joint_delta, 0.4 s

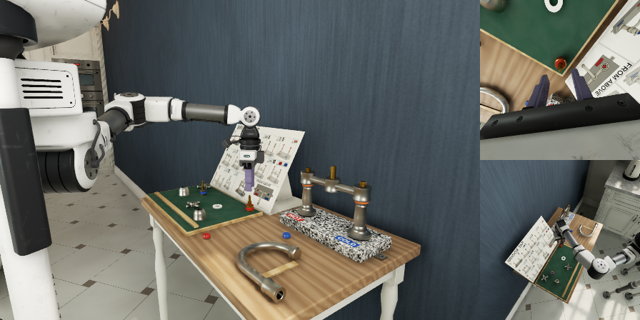R joints -38 105 94 98 75 85 9, 750 -99 100, -1 0 -100, 92 38 -1, 41. Torso joints 536. Base. Camera -14 -577 372, 81 55 -20, 56 -83 -1

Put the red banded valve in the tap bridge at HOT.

R499493511508514487493500 B500500500
